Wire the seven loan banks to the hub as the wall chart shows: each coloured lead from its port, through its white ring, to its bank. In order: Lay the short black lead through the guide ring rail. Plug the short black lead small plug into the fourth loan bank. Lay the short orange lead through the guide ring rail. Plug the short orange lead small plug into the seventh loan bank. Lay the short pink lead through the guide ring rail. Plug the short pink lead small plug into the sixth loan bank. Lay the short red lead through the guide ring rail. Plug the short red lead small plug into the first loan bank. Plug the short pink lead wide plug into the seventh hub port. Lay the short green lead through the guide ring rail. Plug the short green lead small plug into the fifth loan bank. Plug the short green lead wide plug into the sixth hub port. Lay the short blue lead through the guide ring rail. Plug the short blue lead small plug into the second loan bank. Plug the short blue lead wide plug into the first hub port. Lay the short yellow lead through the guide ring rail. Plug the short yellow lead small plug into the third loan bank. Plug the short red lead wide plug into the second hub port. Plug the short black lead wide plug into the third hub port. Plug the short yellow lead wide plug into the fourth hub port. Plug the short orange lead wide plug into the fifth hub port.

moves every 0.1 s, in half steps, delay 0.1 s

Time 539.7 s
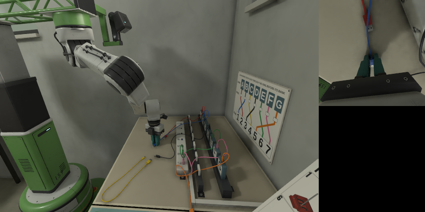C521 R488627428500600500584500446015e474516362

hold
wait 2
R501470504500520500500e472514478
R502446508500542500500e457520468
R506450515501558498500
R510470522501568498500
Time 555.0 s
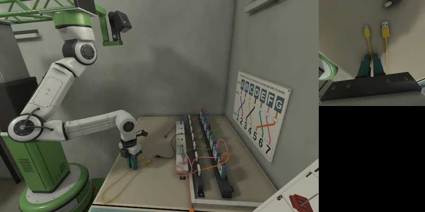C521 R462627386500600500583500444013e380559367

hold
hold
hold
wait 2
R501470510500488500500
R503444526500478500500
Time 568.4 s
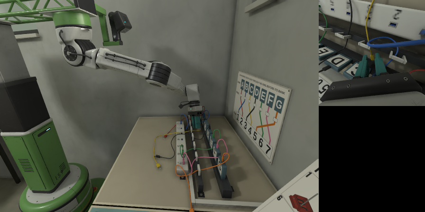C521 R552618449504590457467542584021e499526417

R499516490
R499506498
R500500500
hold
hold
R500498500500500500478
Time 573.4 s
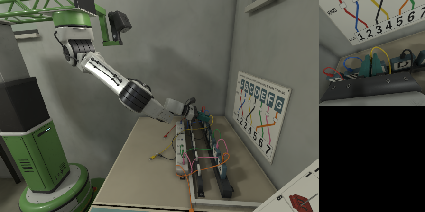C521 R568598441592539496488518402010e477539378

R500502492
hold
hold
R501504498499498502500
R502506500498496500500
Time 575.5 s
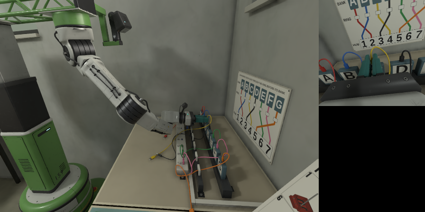C521 R566599442599509493493500400010e471553384

R498516500
R498518500
hold
hold
R500510500
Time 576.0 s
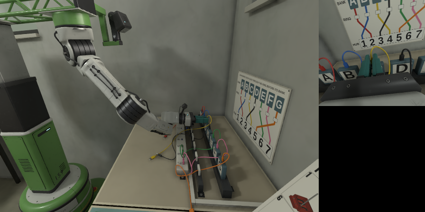C521 R566599442599507493492500400010e471553384

R500504500
hold
hold
R500500500500500500500
hold
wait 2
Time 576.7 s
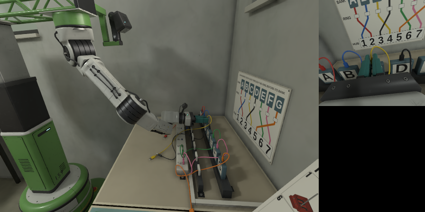C521 R566599442599509493493500400010e471552384

R500500500500500500510
hold
hold
hold
hold
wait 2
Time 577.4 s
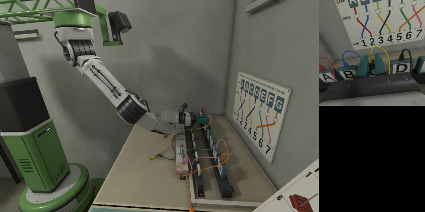C521 R566599442599509493493500400020e471552384

hold
R462498504501500504503
R423496507501500510500
R401492509502498531500
R401490509502494549500e469472438
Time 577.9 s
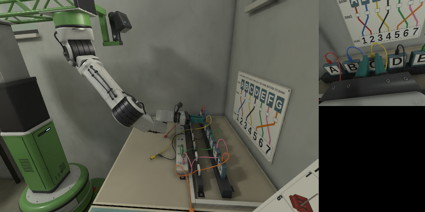C521 R553598443598519493493500400020e465553378

R405490508501486562500e485446434
R412496510499478566500
R424502509496466565500
R436506508493458562500
R443510504488452557500
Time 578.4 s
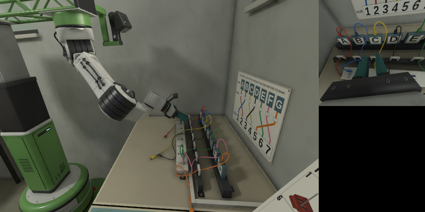C521 R532598445572568512517499401023e466532362

R446512508483450554500
R448512505480450553500
R450510505476450552500e567370543
R452510504471448547500e562400556
R448512507468448543500
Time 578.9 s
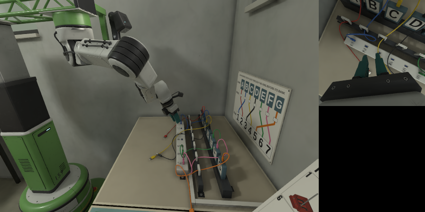C521 R519601446527594518558499419023e481499367

R444520508465446540500e556462572
R442530509465446534500e547498569
R440552507477454522500
R450560507488464509500e512560524
R468544502495480503500e498556499
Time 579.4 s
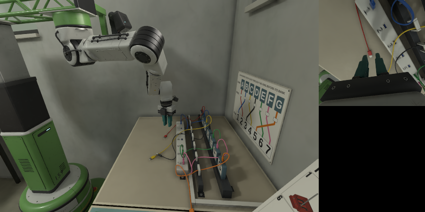C521 R504612448500600501587500450023e491500382

R488516501e498526499
hold
hold
hold
R502528501500498500500
R505556503500496500500
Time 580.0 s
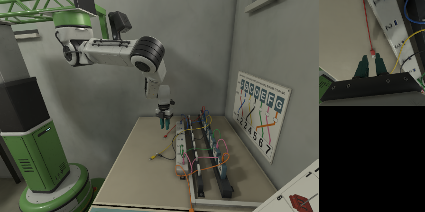C521 R503614449500600500588500453023e491504382

R503558503500496500500
R502540501
R502530500
R500524500
hold
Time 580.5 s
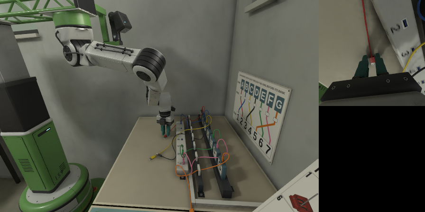C521 R504626449500600499589500455023e491513384

R500504500
hold
hold
hold
R500498500500500500497
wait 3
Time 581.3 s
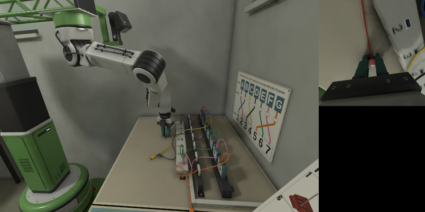C521 R504627449500600500589500455023e491514384

R498500500500500500497
R498500500500500500497
R500500500500500500497
R500500500500500500497
R500498500500500500497
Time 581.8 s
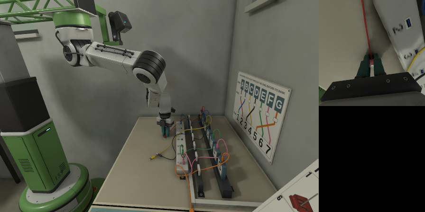C521 R504627449500600500589500455015e491514384

hold
hold
R500500500
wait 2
R500472500502520500500e488498478
R500446502502542500500e472510456
R502448501501560498500e468522457
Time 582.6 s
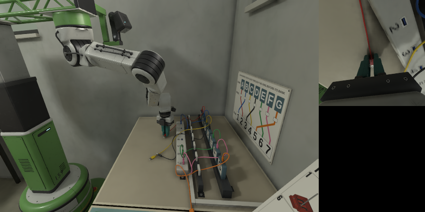C521 R504622449500600501582500442015e489514380

R501470506501570498500
R501482506501574498500
R501482506501576498500
R501482506501576498500
R501484506501574498500
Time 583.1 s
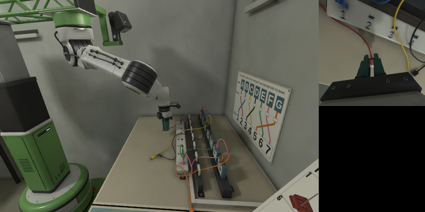C521 R504616451503600501529500404015e482523374

R501484506499574496500
R501484506499576496500
R500488506499576494500
R501490504498576492500
R501492506496574493500
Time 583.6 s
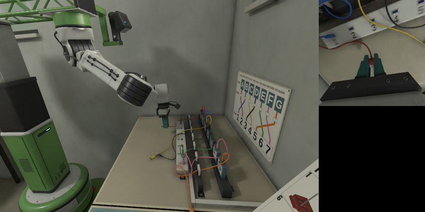C521 R505612452507600497462500407015e477533374

R501494506494574491500
R500498506492574492500e499540529
R500500506489574490500e507530533
R501500506489574490500
R502500508488574493500
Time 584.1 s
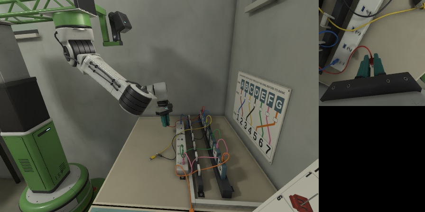C521 R505611454509598484413500451015e477543381

R500502506486574495500e515520544
R498500507485574498500e536486542
R500498506485574498500e547462539
R500500508485574500500e549452539
R500500508486574503500e544452536
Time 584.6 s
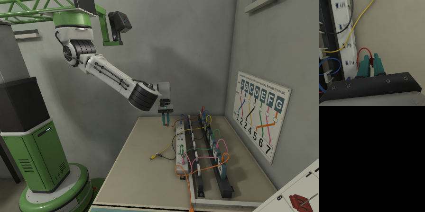C521 R505612455495595470401500515015e485540392

R500498506487574505500e535460532
R500498506487574505500e523474525
R500500508489576507500
R500500508490576509500e497516511
R498500509490574511500e493518504
